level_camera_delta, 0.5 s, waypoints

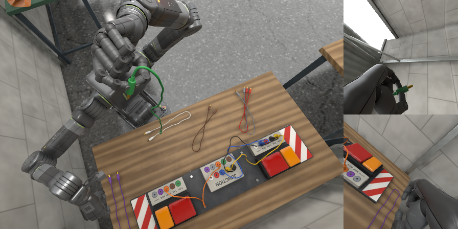R -305 740 -148, 0 100 0, 45 0 -89, 15, tips 17 26 107, 17 68 108, 6 43 74, -10 40 66, -22 39 59. L -75 240 126, 48 14 -87, 67 58 47, 2, tips 18 -34 106, 18 -56 108, 7 -45 62, -10 -44 55, -22 -42 51. Base. Camera 1781, -3 95 31, 100 4 0

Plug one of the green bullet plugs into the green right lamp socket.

R500500500500500500501t500499500i500500500m500500500r500500500l500500499 L501499501500500500498t501486493i503513491m500499499r500500500l500500500 B500500500
